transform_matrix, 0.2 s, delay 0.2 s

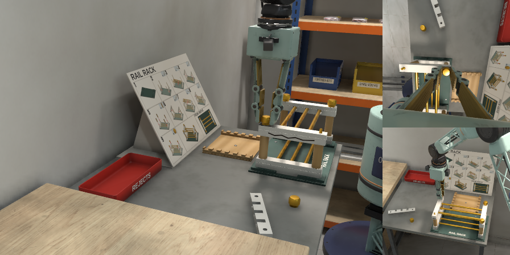R 719 -176 970, 0 0 -100, 27 -96 0, 27. Base. Camera 1700 452 1316, -69 -65 -32, -69 72 3
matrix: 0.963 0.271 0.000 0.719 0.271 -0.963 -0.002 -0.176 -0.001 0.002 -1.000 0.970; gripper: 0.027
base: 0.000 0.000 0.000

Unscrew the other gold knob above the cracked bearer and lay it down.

matrix: 0.792 0.611 0.001 0.719 0.611 -0.792 -0.002 -0.176 -0.001 0.002 -1.000 0.970; gripper: 0.015
